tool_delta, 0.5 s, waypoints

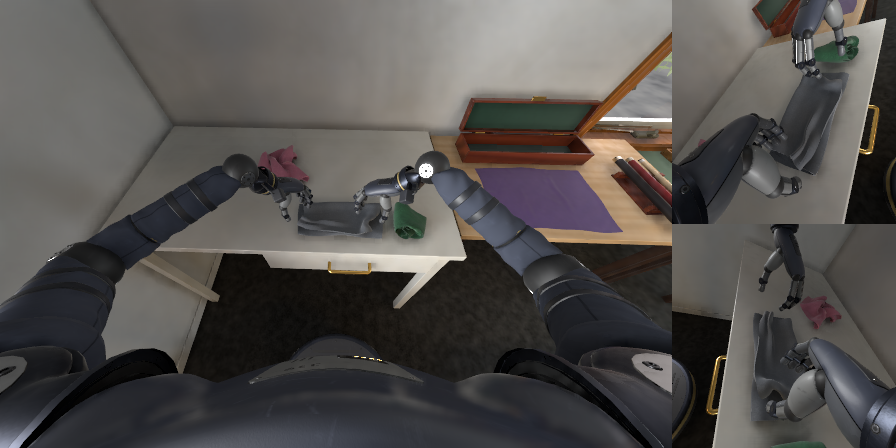R 103 544 390, -8 98 -17, -86 1 50, 60, tips 15 9 125, 21 84 126, 4 85 125, -12 85 122, -28 86 109. L -115 544 403, 5 99 -13, -68 -6 -73, 60, tips 15 -9 124, 21 -85 125, 4 -84 125, -12 -84 122, -28 -87 109. Base. Head 0 57. Camera 1437, 0 84 55, 100 0 0

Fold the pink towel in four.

R518420404488479508499t500500500i501500500m500500500r500500500l500500500 L465626402516485524501t500500500i500500500m500500500r500501500l500500500 B500500500
